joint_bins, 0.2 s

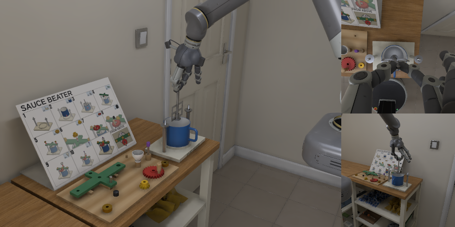R joints -8 23 -6 100 -13 45 77, 684 11 266, 31 -5 -95, 8 -99 8, 1, tips 0 -14 175, 30 94 176, 0 11 178, -30 107 171. Torso joints 848. Camera -42 1059 669, 54 -75 -38, -80 -60 3

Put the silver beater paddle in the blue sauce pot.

125 133 126 133 129 116 136 0 128 128 128 128 128 128 128 128 128 128 128 128 128
